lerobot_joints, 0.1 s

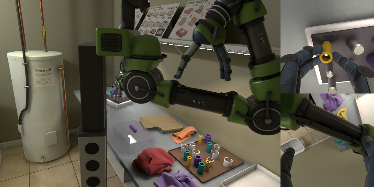R joints 29 79 128 20 115 -14, 233 -341 1480, 0 0 -100, 100 0 0, 126, tips 0 -75 146, 12 74 147, -12 74 147. L joints 92 49 46 -17 -58 -153, 25 936 961, 0 0 -100, -43 90 0, 15, tips 0 16 145, 12 -16 146, -12 -15 146. Torso joints 674. Base. Camera -27 -843 1590, 14 94 -32, 99 -14 5
{"right_j1.pos": 28.9, "right_j2.pos": 78.9, "right_j3.pos": 128.2, "right_j4.pos": 20.1, "right_j5.pos": 115.1, "right_j6.pos": -14.1, "right_grip.pos": 100, "right_thumb_x.pos": 0.0, "right_thumb_y.pos": -74.8, "right_thumb_z.pos": 145.6, "right_index_x.pos": 11.5, "right_index_y.pos": 73.6, "right_index_z.pos": 146.7, "right_middle_x.pos": -11.5, "right_middle_y.pos": 73.6, "right_middle_z.pos": 146.7, "left_j1.pos": 92.3, "left_j2.pos": 48.8, "left_j3.pos": 45.5, "left_j4.pos": -17.3, "left_j5.pos": -58.0, "left_j6.pos": -152.6, "left_grip.pos": 12, "left_thumb_x.pos": 0.0, "left_thumb_y.pos": 16.2, "left_thumb_z.pos": 145.0, "left_index_x.pos": 11.5, "left_index_y.pos": -16.2, "left_index_z.pos": 145.9, "left_middle_x.pos": -11.5, "left_middle_y.pos": -15.0, "left_middle_z.pos": 146.0, "t1.pos": 673.9, "forward.pos": 0.0, "left.pos": 0.0, "turn_left.pos": 0.0}

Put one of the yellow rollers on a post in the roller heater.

{"right_j1.pos": 28.8, "right_j2.pos": 78.9, "right_j3.pos": 128.2, "right_j4.pos": 20.1, "right_j5.pos": 115.0, "right_j6.pos": -14.0, "right_grip.pos": 100, "right_thumb_x.pos": 0.0, "right_thumb_y.pos": -74.8, "right_thumb_z.pos": 145.6, "right_index_x.pos": 11.5, "right_index_y.pos": 73.6, "right_index_z.pos": 146.8, "right_middle_x.pos": -11.5, "right_middle_y.pos": 73.6, "right_middle_z.pos": 146.8, "left_j1.pos": 92.3, "left_j2.pos": 48.8, "left_j3.pos": 45.7, "left_j4.pos": -17.2, "left_j5.pos": -58.0, "left_j6.pos": -152.7, "left_grip.pos": 0, "left_thumb_x.pos": 0.0, "left_thumb_y.pos": 12.2, "left_thumb_z.pos": 144.0, "left_index_x.pos": 11.5, "left_index_y.pos": -12.7, "left_index_z.pos": 144.9, "left_middle_x.pos": -11.5, "left_middle_y.pos": -12.5, "left_middle_z.pos": 145.0, "t1.pos": 673.9, "forward.pos": -0.1, "left.pos": 0.1, "turn_left.pos": 0.0}
